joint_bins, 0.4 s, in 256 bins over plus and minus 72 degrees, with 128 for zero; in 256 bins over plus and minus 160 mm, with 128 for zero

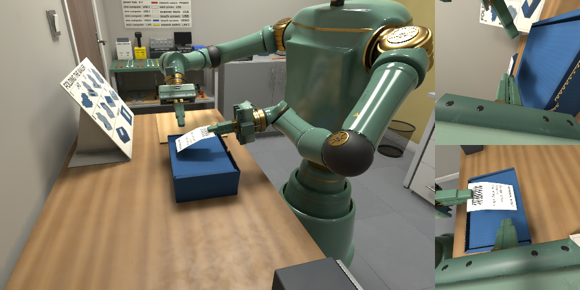R joints 77 35 -70 89 -101 70 -60, 561 -54 935, 8 70 -71, 99 -12 0, 0. L joints 67 27 -100 125 7 -112 40, 495 42 938, 98 -15 -14, -14 2 -99, 0. Torso joints 280. Base. Camera 734 696 1258, -32 -82 -47, -93 36 1

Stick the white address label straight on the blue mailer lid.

128 128 128 128 128 128 128 0 125 129 124 123 121 132 131 0 128 128 128 128
